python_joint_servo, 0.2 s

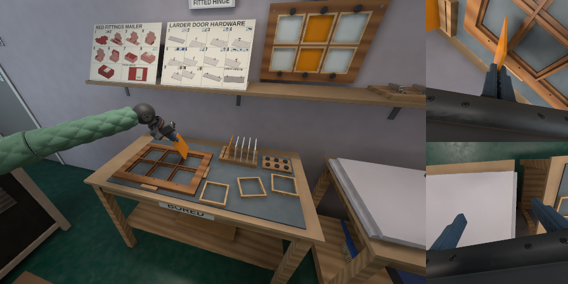R joints -58 85 81 126 101 -109 33, 484 -559 286, 0 0 -100, 0 100 0, 110. L joints 79 61 -78 110 85 -59 58, 806 267 144, 39 -41 -82, -6 88 -47, 3. Torso joints 443. Base. Head 6 32. Camera 147 8 564, 84 9 -54, 10 -99 0
right.servo_j([-1.019, 1.488, 1.414, 2.196, 1.770, -1.909, 0.579])
right.gripper.move(0.110)
left.servo_j([1.386, 1.071, -1.365, 1.921, 1.480, -1.033, 1.005])
left.gripper.move(0.003)
torso.move(0.443)
base.move(0.000, 0.000, 0.000)
head.move(0.103, 0.559)

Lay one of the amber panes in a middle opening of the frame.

right.servo_j([-1.021, 1.487, 1.412, 2.196, 1.767, -1.906, 0.578])
left.servo_j([1.348, 1.156, -1.356, 1.921, 1.566, -0.939, 0.948])
left.gripper.move(0.000)
torso.move(0.445)
